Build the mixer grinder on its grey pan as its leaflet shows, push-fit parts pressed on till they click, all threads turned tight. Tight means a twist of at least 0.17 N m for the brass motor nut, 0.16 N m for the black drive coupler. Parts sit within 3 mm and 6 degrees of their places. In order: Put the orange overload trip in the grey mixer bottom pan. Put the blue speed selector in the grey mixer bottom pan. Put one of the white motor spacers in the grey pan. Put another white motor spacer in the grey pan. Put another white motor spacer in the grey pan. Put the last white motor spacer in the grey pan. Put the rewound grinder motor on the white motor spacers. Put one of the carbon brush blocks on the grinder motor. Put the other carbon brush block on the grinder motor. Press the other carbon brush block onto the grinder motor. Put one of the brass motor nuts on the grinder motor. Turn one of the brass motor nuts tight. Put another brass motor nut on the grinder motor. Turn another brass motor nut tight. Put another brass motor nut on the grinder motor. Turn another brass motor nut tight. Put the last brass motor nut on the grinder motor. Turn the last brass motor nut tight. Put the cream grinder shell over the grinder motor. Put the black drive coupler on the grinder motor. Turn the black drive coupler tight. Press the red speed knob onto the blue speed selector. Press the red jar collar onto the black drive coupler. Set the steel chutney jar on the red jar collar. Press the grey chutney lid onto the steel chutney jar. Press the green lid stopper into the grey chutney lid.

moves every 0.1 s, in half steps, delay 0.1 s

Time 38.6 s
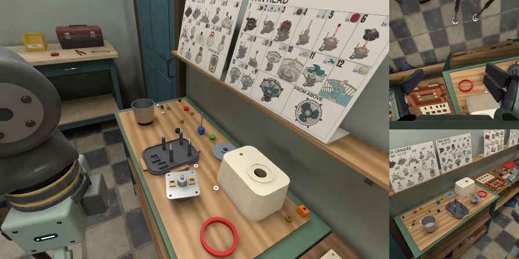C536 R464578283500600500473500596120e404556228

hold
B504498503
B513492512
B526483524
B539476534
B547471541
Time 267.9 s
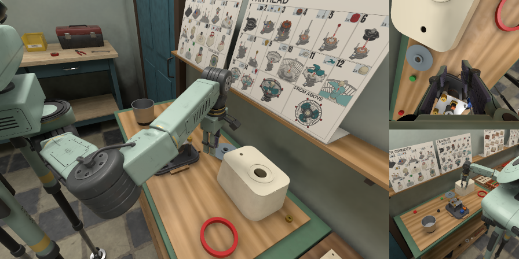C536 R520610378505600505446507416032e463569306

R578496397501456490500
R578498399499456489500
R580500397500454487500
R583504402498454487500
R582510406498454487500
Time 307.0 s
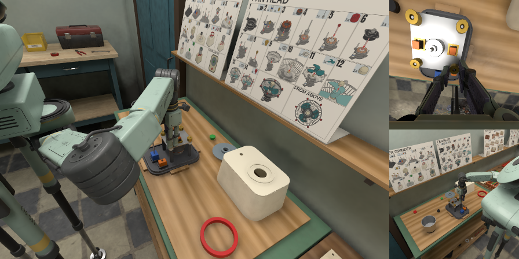C536 R479619397500600500553500415019e463562309

R500500500500616500500e500500500
R500500500500616500500e497494501
R500500500500616500500e497494501
R500500500500616500500e502504501
R500500500500592500500e504508499
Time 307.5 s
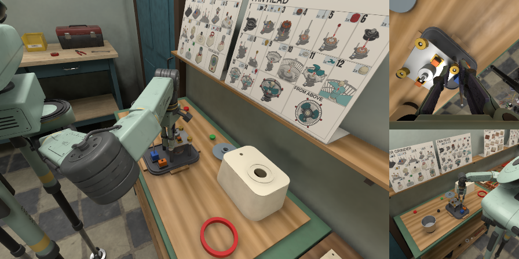C536 R479619397500600500455500411020e462562309

R500500500500548500500
hold
hold
R500500500500502500510
R500500500500502500506
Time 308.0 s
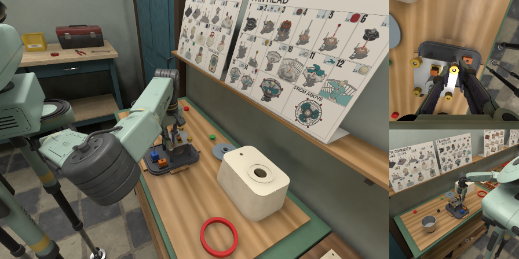C536 R479619397500600500423500436020e463562308

hold
hold
R500498500
R500492500
R500484500
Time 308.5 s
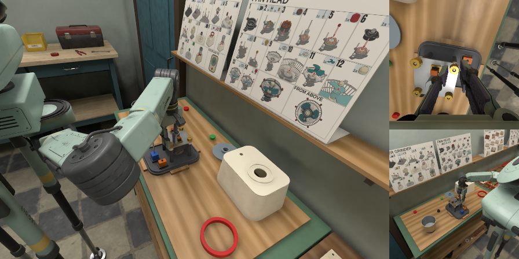C536 R479618397500600500422500437026e463562309

R500474500
R500472500
R500482500
hold
R500500500
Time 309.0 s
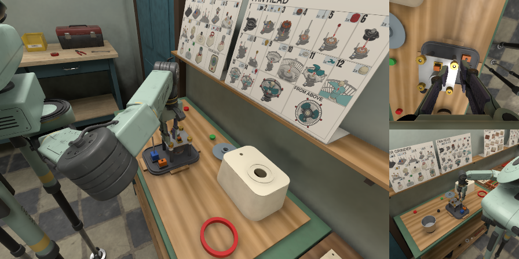C536 R479613397500600500422500437026e462560309

hold
R505500497500500500540
R526496483500502500540
R553492464500504500540
R579492449500506500540
R591496443500506500540e495522484
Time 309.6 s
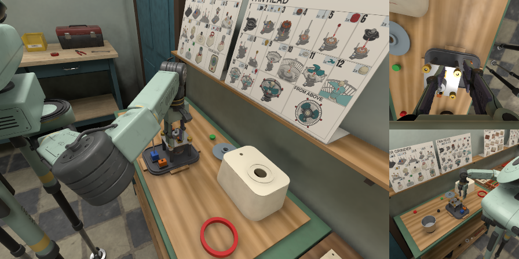C536 R489612391500600500421500439048e460561306

R603498440500508500540e501524490
R608500437500508500540
R613502435500510500535
R610502436499510497500
R613502435499508497500
